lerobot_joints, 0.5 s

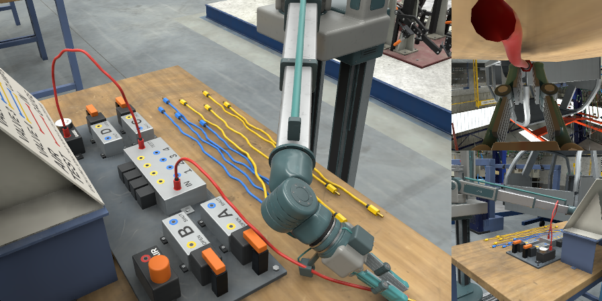R joints -48 80 267 244 57 -74 88, 575 867 31, -49 67 -56, -81 -59 0, 13. Torso joints 700. Camera 1053 1131 633, -43 -71 -55, -85 53 -3
{"j1.pos": -48.4, "j2.pos": 79.9, "j3.pos": 267.3, "j4.pos": 243.8, "j5.pos": 57.3, "j6.pos": -74.1, "j7.pos": 88.4, "grip.pos": 14, "t1.pos": 700.4}

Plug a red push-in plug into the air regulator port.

{"j1.pos": -52.6, "j2.pos": 90.6, "j3.pos": 270.3, "j4.pos": 247.5, "j5.pos": 27.4, "j6.pos": -83.4, "j7.pos": 103.6, "grip.pos": 0, "t1.pos": 700.4}
